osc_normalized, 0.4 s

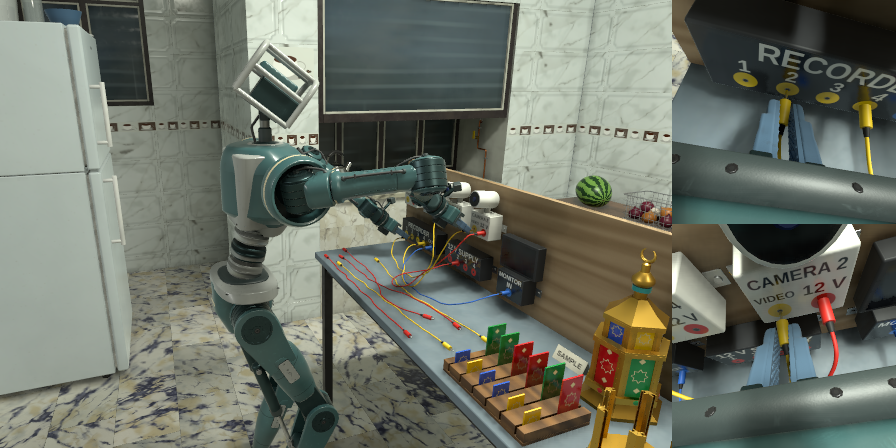R 629 -160 219, 80 -3 -60, -5 -100 -1, 11. L 653 228 76, 79 -4 -61, -5 -100 -1, 11. Base. Camera -339 -1305 663, 39 87 -29, 91 -41 0

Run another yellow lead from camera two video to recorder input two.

[0.088, -0.013, 0.005, -0.005, -0.009, -0.003, 1.00, 0.095, 0.000, 0.011, -0.006, -0.021, 0.001, 0.99, 0.000, 0.000, 0.000]
